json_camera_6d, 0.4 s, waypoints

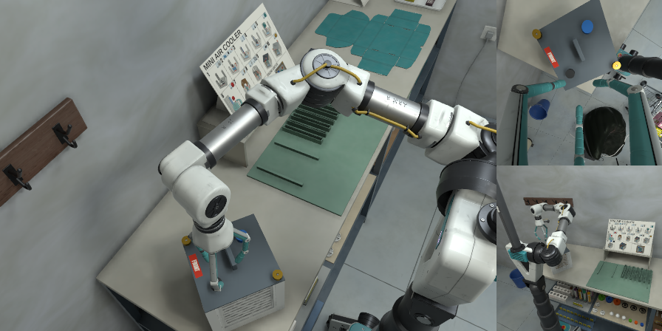R -60 234 935, 7 63 78, 83 39 -39, 64, tips 0 -38 199, 33 20 199, -34 19 199. Base. Camera 1217, -7 -63 -78
{"arm": {"position": [-0.060, 0.234, 0.935], "rotation": [0.549, -0.671, 0.498, 0.833, 0.393, -0.389], "gripper": 0.064, "thumb": [0.000, -0.038, 0.199], "index": [0.033, 0.020, 0.199], "middle": [-0.034, 0.019, 0.199]}, "base": [0.000, 0.000, 0.000]}

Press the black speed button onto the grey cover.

{"arm": {"position": [-0.059, 0.233, 0.932], "rotation": [0.537, -0.680, 0.499, 0.840, 0.382, -0.385], "gripper": 0.065, "thumb": [0.000, -0.039, 0.200], "index": [0.033, 0.019, 0.199], "middle": [-0.034, 0.020, 0.199]}, "base": [0.000, 0.000, 0.000]}
